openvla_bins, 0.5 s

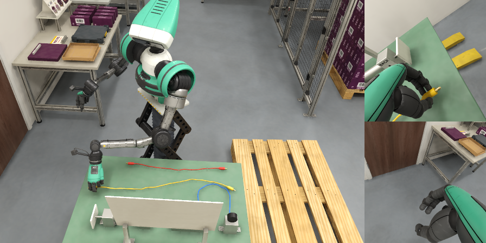R -623 -85 1952, -23 87 43, -51 -49 71, 27, tips 15 26 125, 24 68 126, 6 68 125, -10 40 66, -21 39 60. L -449 331 1629, -8 71 70, -8 -71 70, 10, tips 15 -36 123, 23 -61 125, 6 -60 124, -10 -40 59, -21 -39 54. Base. Camera 1380, 3 -75 -66

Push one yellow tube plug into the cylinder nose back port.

128 128 128 128 128 128 72 128 128 128 128 128 128 128 128 128 128 128 128 128 128 128 134 124 123 131 113 120 0 129 120 124 128 132 127 128 132 126 128 127 127 128 127 127 128 128 128
